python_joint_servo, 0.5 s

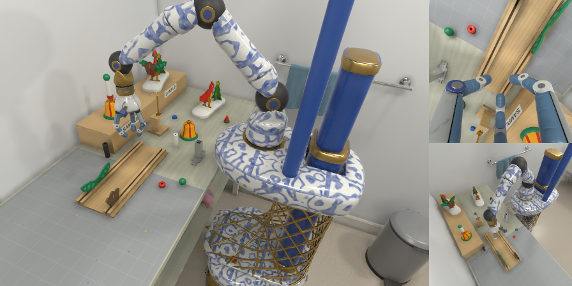R joints -17 35 1 93 7 55 16, 516 175 163, -8 9 -99, 100 -3 -9, 38, tips 0 -27 147, 23 13 147, -23 13 147. Torso joints 531. Base. Camera -36 857 766, 25 -75 -61, -93 -36 6
arm.servo_j([-0.297, 0.618, 0.019, 1.623, 0.118, 0.959, 0.275])
arm.gripper.move(0.038)
arm.move_thumb(0.000, -0.027, 0.147)
arm.move_index(0.023, 0.013, 0.147)
arm.move_middle(-0.023, 0.013, 0.147)
torso.move(0.531)
base.move(0.000, 0.000, 0.000)

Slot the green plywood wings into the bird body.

arm.servo_j([-0.400, 0.885, 0.056, 1.229, 0.141, 1.038, 0.374])
arm.move_middle(-0.024, 0.014, 0.147)
